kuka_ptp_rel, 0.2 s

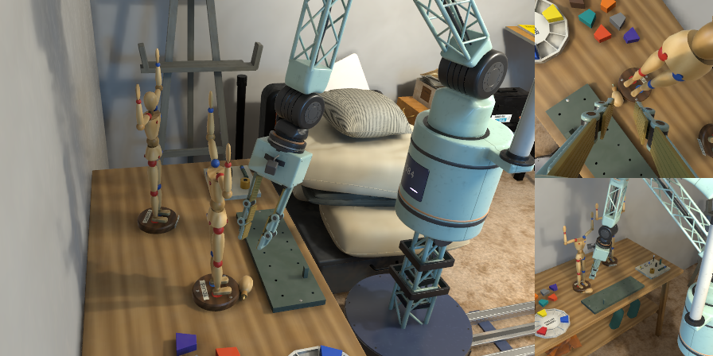R joints -17 43 125 -7 -6 -22, 718 211 163, 29 10 -95, 70 -70 14, 42. Torso joints 229. Camera 1000 1130 889, -27 -82 -50, -96 28 7

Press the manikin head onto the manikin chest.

PTP_REL {A1 -0.26, A2 2.72, A3 1.13, A4 1.22, A5 -5.25, A6 -9.20}
